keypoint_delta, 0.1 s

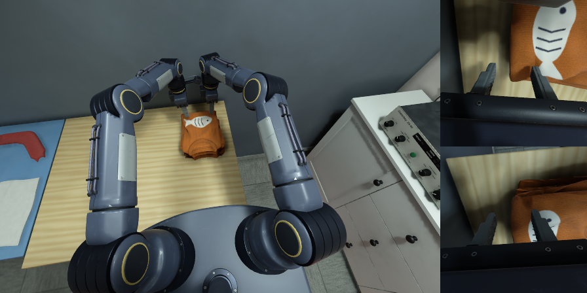R -45 693 616, -5 100 -4, 16 -3 -99, 54. L -157 693 597, 11 99 -2, 17 -4 -98, 54. Base. Camera 789, 0 87 50, 100 0 0

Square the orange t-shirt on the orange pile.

R502480492498500508499501498 L501480492500501499499499508 B500500500
